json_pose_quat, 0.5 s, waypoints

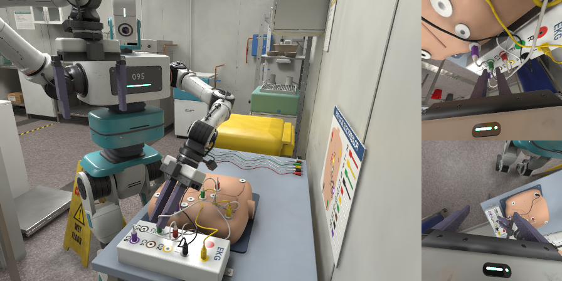R 370 -239 373, 0 0 -100, 0 100 0, 128. L 523 -166 93, 1 -57 -82, 100 1 0, 23. Base. Camera 1048 -482 538, -68 65 -34, 68 73 3
{"right": {"position": [0.370, -0.239, 0.373], "rotation": [0.001, 0.001, 1.000, 0.000], "gripper": 0.128}, "left": {"position": [0.523, -0.166, 0.093], "rotation": [0.212, 0.672, 0.678, -0.209], "gripper": 0.023}, "base": [0.000, 0.000, 0.000]}

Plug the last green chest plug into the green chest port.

{"right": {"position": [0.370, -0.240, 0.373]}, "left": {"position": [0.522, -0.163, 0.085], "rotation": [0.210, 0.672, 0.679, -0.209]}}
